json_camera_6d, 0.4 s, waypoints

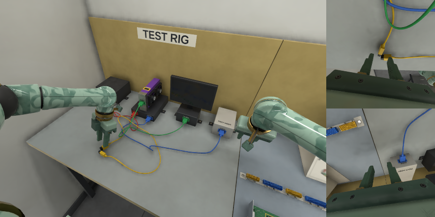R 321 114 599, 15 49 86, -90 -29 32, 36. L -261 140 667, -23 87 43, 74 44 -50, 38. Base. Head 25 41. Camera 598, 0 -75 -66
{"right": {"position": [0.321, 0.114, 0.599], "rotation": [-0.412, 0.822, -0.393, -0.899, -0.295, 0.325], "gripper": 0.036}, "left": {"position": [-0.261, 0.140, 0.667], "rotation": [0.631, -0.205, 0.748, 0.742, 0.440, -0.505], "gripper": 0.038}, "base": [0.000, 0.000, 0.000], "head": [0.443, 0.718]}

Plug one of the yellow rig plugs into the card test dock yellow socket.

{"right": {"position": [0.321, 0.114, 0.599], "rotation": [-0.414, 0.825, -0.386, -0.898, -0.299, 0.324], "gripper": 0.036}, "left": {"position": [-0.251, 0.153, 0.671], "rotation": [0.699, -0.150, 0.699, 0.666, 0.492, -0.561], "gripper": 0.000}, "base": [0.000, 0.000, 0.000], "head": [0.443, 0.718]}
